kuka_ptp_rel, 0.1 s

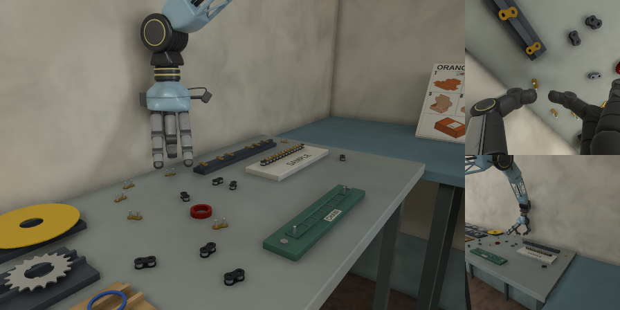R joints 15 63 32 74 -30 55 -124, 856 49 915, -7 5 -100, -81 58 9, 19, tips 0 -22 158, 30 125 157, 0 20 160, -30 125 157. Torso joints 605. Camera 221 524 1159, 65 -70 -30, -74 -68 0

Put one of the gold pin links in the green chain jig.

PTP_REL {A1 -0.14, A2 0.52, A3 0.11, A4 -0.48, A5 -0.50, A6 0.23, A7 -1.48}
GRIP(18.3)
